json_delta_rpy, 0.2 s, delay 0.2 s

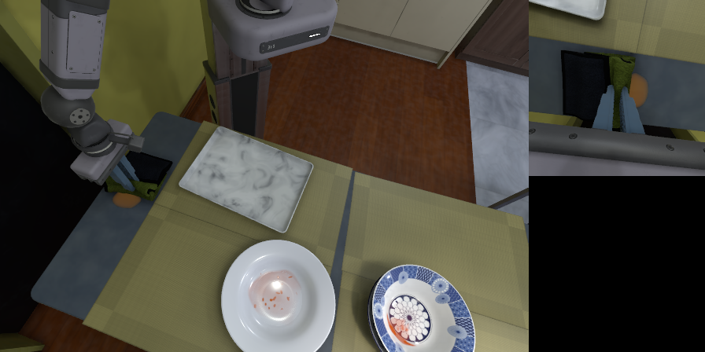R 220 -434 774, 0 0 -100, 70 -71 1, 10. Camera 627 -313 1395, -40 27 -88, 45 89 7

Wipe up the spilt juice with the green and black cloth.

{"arm": {"position": {"x": 15.2, "y": -14.5, "z": -0.8}, "grip": 0.05}}
